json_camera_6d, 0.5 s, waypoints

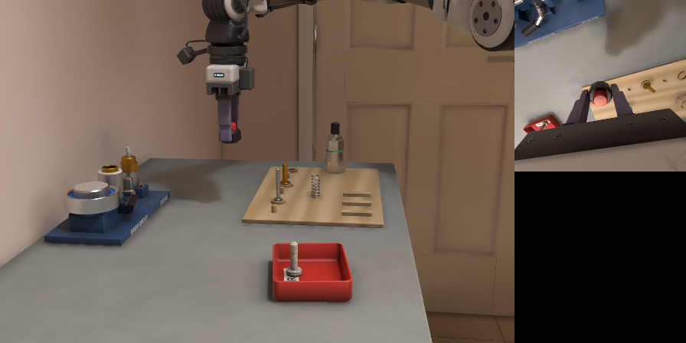R -50 -71 1099, 1 97 26, 22 -26 94, 39. Base. Camera 360, -2 -97 -26
{"arm": {"position": [-0.050, -0.071, 1.099], "rotation": [-0.975, -0.048, 0.215, 0.220, -0.255, 0.941], "gripper": 0.039}, "base": [0.000, 0.000, 0.000]}

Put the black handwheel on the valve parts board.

{"arm": {"position": [0.070, -0.021, 1.083], "rotation": [-0.975, -0.041, 0.217, 0.220, -0.253, 0.942], "gripper": 0.000}, "base": [0.000, 0.000, 0.000]}
